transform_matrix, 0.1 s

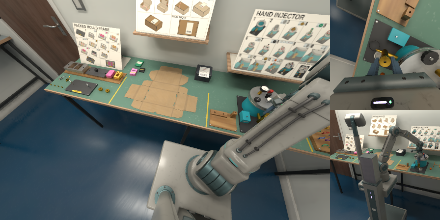R 424 -309 106, 0 0 -100, 88 47 0, 33. Base. Camera -10 168 635, 51 14 -85, 26 -97 0
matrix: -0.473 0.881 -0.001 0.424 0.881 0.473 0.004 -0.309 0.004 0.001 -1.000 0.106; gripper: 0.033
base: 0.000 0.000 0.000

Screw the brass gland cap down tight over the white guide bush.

matrix: -0.473 0.881 -0.001 0.424 0.881 0.473 0.004 -0.309 0.004 0.001 -1.000 0.100; gripper: 0.024
